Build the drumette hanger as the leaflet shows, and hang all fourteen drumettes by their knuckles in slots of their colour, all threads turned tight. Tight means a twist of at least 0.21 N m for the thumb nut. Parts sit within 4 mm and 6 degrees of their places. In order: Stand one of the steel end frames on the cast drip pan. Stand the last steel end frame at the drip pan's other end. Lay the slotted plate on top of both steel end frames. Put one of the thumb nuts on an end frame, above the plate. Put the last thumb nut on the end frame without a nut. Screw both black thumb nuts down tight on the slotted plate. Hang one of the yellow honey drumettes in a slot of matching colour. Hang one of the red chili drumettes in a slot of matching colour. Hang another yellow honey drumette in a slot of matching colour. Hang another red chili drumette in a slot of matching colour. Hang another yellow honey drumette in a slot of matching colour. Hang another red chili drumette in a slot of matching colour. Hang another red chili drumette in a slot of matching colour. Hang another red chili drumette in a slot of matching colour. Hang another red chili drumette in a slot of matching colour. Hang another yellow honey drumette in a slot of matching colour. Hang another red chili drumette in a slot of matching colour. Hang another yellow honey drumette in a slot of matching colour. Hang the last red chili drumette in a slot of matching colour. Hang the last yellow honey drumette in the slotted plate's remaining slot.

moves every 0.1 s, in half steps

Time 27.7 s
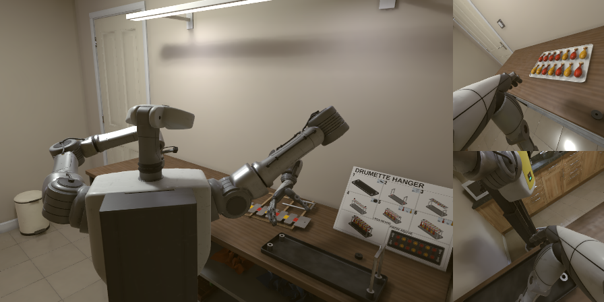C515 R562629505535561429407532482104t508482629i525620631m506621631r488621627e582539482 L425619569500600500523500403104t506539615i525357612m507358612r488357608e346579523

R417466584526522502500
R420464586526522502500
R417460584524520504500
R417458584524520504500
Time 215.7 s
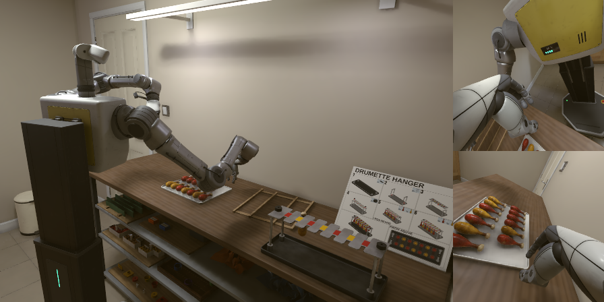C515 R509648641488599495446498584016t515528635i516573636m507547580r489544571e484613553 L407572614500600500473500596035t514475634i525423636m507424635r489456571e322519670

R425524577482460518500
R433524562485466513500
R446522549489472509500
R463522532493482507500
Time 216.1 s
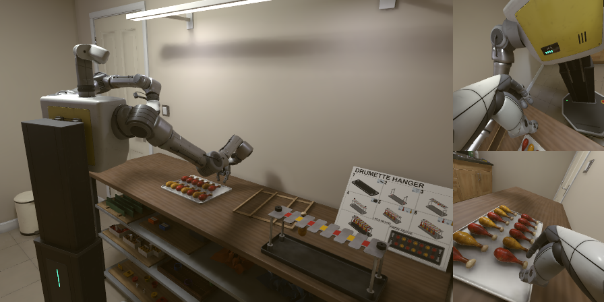C515 R495654656480595478425500567016t515528635i516573636m507547580r489544571e481603576 L407572614500600500473500596035t514475634i525423636m507424635r489456571e322519670

R476520518496490502500
R486512505498496500500
R494502501
hold
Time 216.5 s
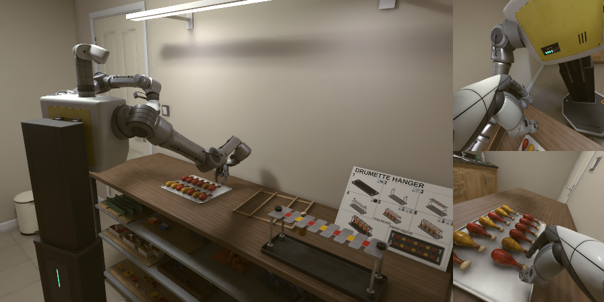C515 R493657657480595476423500564016t515528635i516573636m507547580r489544571e479600582 L407571614500600500473500596035t514475634i525423636m507424635r489456571e322519669

hold
R496514498502500500500
R496530500t501503500i500497500
R496534500t501506500i500494500
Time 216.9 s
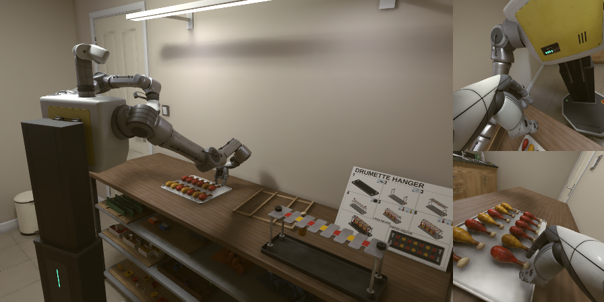C515 R493660658480595476423500564015t515528635i516573636m507547580r489544571e478600583 L407571614500600500473500596035t514475634i525423636m507424635r489456571e322519669

R496524498t501506500i500494500
R496512496t501505500i500494500
Rt501505500i501494500
Rt500503499i500496499
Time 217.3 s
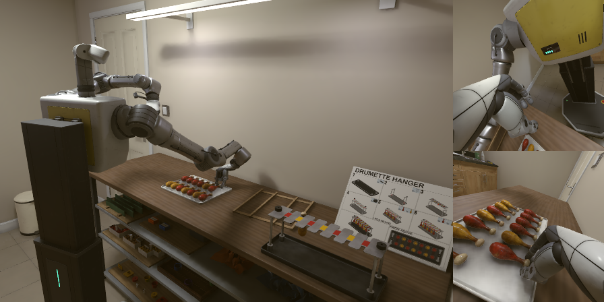C515 R492664658480595477423500564007t516534635i517567636m507547580r489544571e477600585 L407571614500600500473500596035t514475634i525423636m507424635r489456571e322519670

Rt500507497i501492497m500500498r500500498
Rt501509497i502491497m500500496r500500497
Rt501509497r500500497
Rt501510498i501492498m500500497r500500497
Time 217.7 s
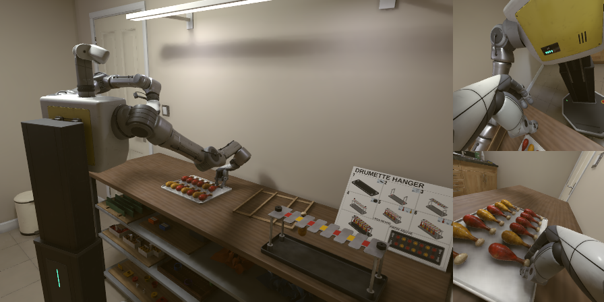C515 R493664658480595477423500564006t516534634i518566635m507547577r489544569e477600585 L407572614500600500473500596035t514475634i525423636m507424635r489456571e322519670

Rt501509498m500500497r500500497
Rt501509498m500500497r500500497
hold
R496496498502500498500t501509498m500500497r500501497
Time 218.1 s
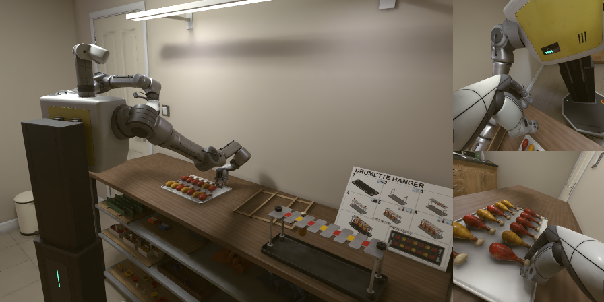C515 R493664658480595477423500564006t516534634i517566636m507547574r489544565e477600585 L407571614500600500473500596035t514475634i525423636m507424635r489456571e322519670

R496490496511500491500
R493480495520500482500t501509498m500500497r500501497
R491470489534500473500m500500497r500501497
R489460487543500466500
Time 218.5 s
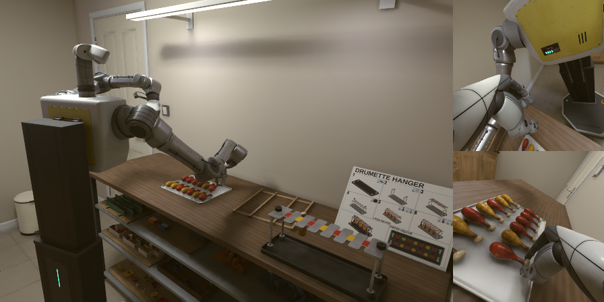C515 R492660658495600493423500564006t516534634i517566636m507547570r489545561e478609572 L407572614500600500473500596035t514475634i525423636m507424635r489456571e322519669

R489458487549500461500m500501498r500501498
R489458489550500459500
R489460489547500462500
R489460489543500466500e470544432
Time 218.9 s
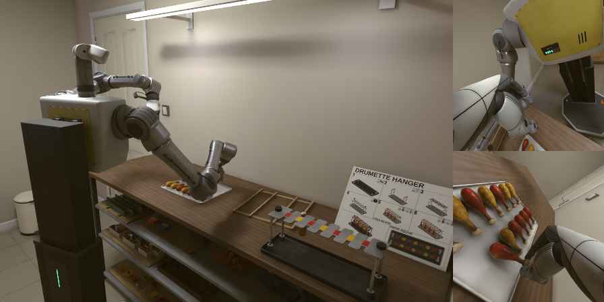C515 R492651657523594526424500565007t516534634i517566636m507548568r489546560e475622552 L407571614500600500473500596035t514475634i525423636m507424635r489456571e322519670

R489452489539500470500
R491446487534500473500
R500446482524502480500
R513454471513504489500
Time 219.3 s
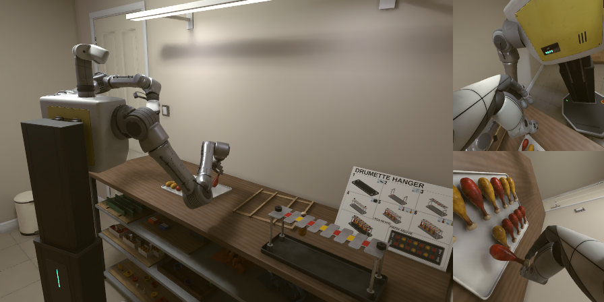C515 R492640654538581544424500565007t516534634i517566636m507548568r489546560e470627541 L407571614500600500473500596035t514475634i525423636m507424635r489456571e322519670

R537460448504510496500
R558464428500514496500e518492452
R572468411498518496500e519492442
R576472405498520498500e516490436
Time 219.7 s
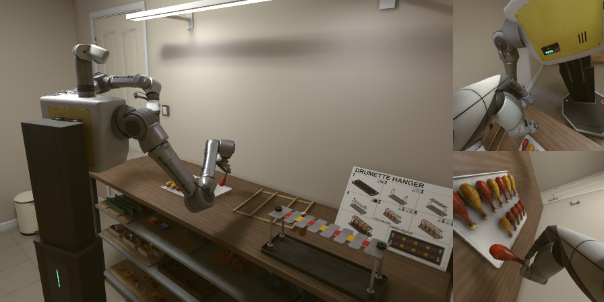C515 R505634639544580540432502573007t516534634i517566636m507548568r489546560e473626530 L407572614500600500473500596035t514475634i525423636m507424635r489456571e322519670

R577474402498522498500e516488434
R577476402498522496500e512486435
R577480402498522496500e510486437
R578482404498522496500e507484441
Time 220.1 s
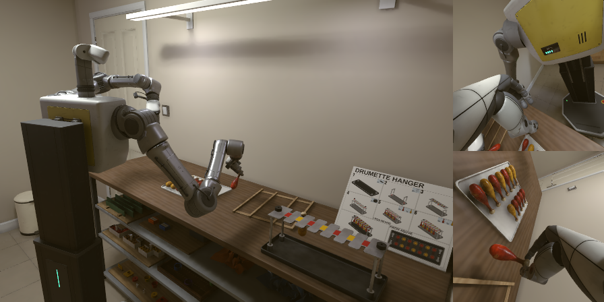C515 R521630618551580532444503583007t516534634i517566636m507548568r489546560e476624515 L407572614500600500473500596035t514475634i525423636m507424635r489456571e322519670

R580484404498524496500e505484443
R579482402498526496500e503484447
R577484402498526496500e502486452
R577484402498528496500r500500501e500486458
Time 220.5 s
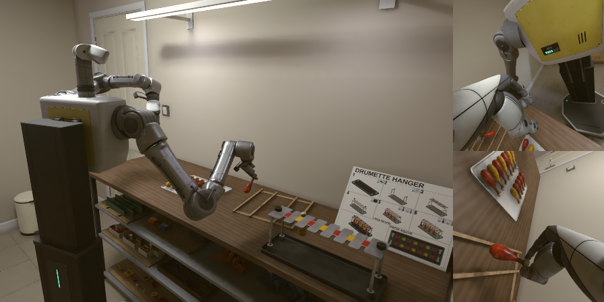C515 R536627600557579523457505590007t516534634i517566636m507548568r489546560e476620503 L407572614500600500473500596035t514475634i525423636m507424635r489456571e322519670

R578486404498530496500e499488462
R577486402497532494500e497490468
R577486402497538492500m500500499e492496479
R576488405499544492500e489502489
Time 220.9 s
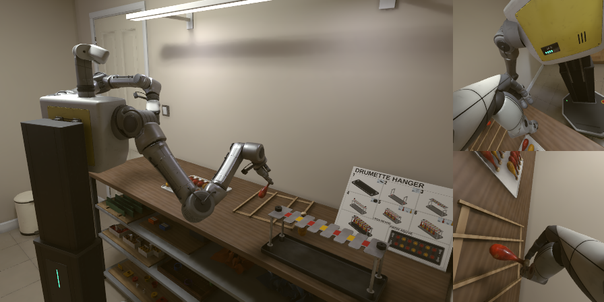C515 R555624577563577505483507598007t516534634i517566636m507548568r489546561e475618496 L407571614500600500473500596035t514475634i525423636m507424635r489456571e322519670

R574494405499550492500e486510497
R573498403499552490500e486514505
R575498403499548488500e489512507
R575498401499542488500e494506505
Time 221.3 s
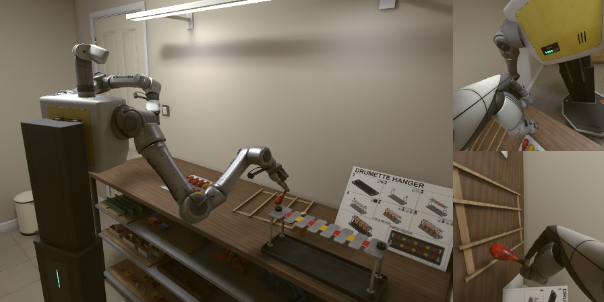C515 R569624558566574486514507599007t516534634i517566636m507548568r489546561e472620495 L407571614500600500473500596035t514475634i525423636m507424635r489456571e322519670

R575500401499536488500e502500502
R575502401499530490500e508494499
R575500401499526492500
R575498401499524492500
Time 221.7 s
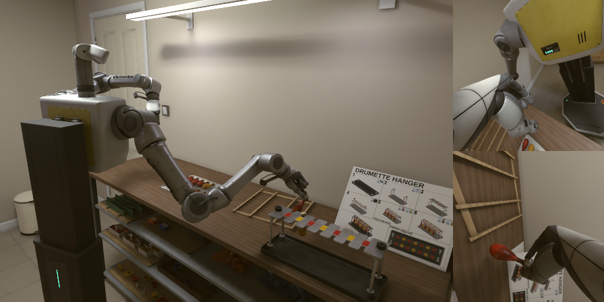C515 R586624536565570471536505593007t516534634i517566636m507548568r489546561e473618493 L407571614500600500473500596035t514475634i525423636m507424635r489456571e322519670

R575498399499522490500
R575498399499522490500
R575498399499520492500e532474503
R573498399499520492500e537470507
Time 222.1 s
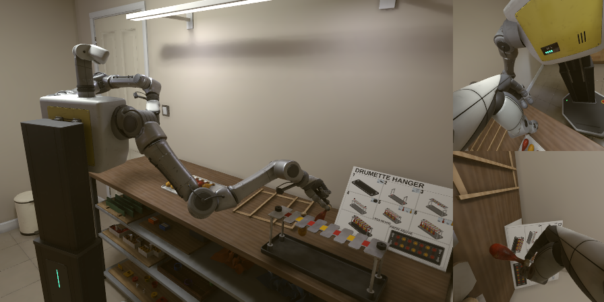C515 R603624512563567460551503586007t516534634i517566636m507548568r489546561e479613492 L407572614500600500473500596035t514475634i525423636m507424635r489456571e322519670

R571498397499518492500e539464506
R571496395499518492500
R569498393499518494500
R563498394497518494500
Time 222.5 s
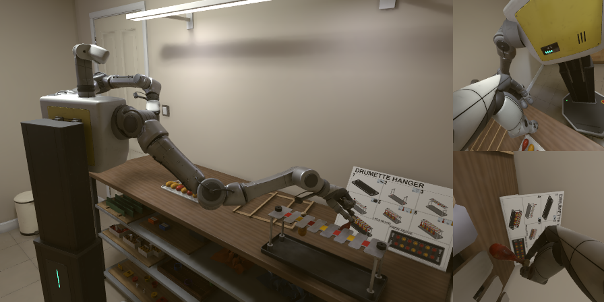C515 R618624489560564452562501579007t516534634i517566636m507548568r489546561e487604492 L407572614500600500473500596035t514475634i525423636m507424635r489456571e322519670

R553498401497516494500
R540500412497512494500
R520500432500508496500
R502498452500504496500
